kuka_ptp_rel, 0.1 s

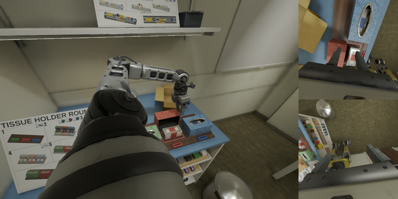R joints 159 43 -122 98 -41 105 -133, 338 -221 518, 0 0 -100, 0 -100 0, 110. L joints 56 87 -67 97 -88 71 5, 387 470 152, 11 -10 -99, -7 -99 9, 44. Torso joints 455. Base. Head 72 35. Camera 67 83 564, 26 77 -58, 95 -31 0

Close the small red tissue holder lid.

L: PTP_REL {A1 -1.23, A2 0.65, A3 -0.62, A4 -6.04, A5 7.10, A6 2.55, A7 -7.64}
